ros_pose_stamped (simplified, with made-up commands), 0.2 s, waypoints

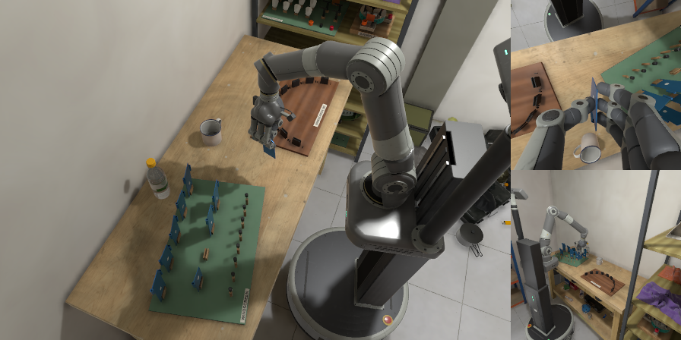R 452 -165 233, -3 19 -98, 53 84 14, 0, tips 0 -12 175, 30 9 177, 0 8 177, -30 10 177. Base. Camera 361 697 1338, 9 -55 -83, -99 -15 0
pose: {position: {x: 0.4517, y: -0.1648, z: 0.2329}, orientation: {x: -0.273, y: -0.957, z: -0.086, w: 0.040}}
gripper: {position: 0.0000}
thumb: {thumb_x: 0.0000, thumb_y: -0.0118, thumb_z: 0.1748}
index: {index_x: 0.0303, index_y: 0.0093, index_z: 0.1775}
middle: {middle_x: 0.0000, middle_y: 0.0083, middle_z: 0.1772}
ring: {ring_x: -0.0303, ring_y: 0.0096, ring_z: 0.1774}
base: {forward: 0.0000, left: 0.0000, turn_left: 0.000}

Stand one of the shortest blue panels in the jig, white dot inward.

pose: {position: {x: 0.4304, y: -0.2115, z: 0.2159}, orientation: {x: -0.226, y: -0.970, z: -0.081, w: 0.050}}
thumb: {thumb_x: 0.0000, thumb_y: 0.0027, thumb_z: 0.1678}
index: {index_x: 0.0303, index_y: 0.0006, index_z: 0.1737}
middle: {middle_x: 0.0000, middle_y: 0.0020, middle_z: 0.1744}
ring: {ring_x: -0.0303, ring_y: 0.0015, ring_z: 0.1740}
base: {forward: 0.0001, left: 0.0000, turn_left: 0.000}
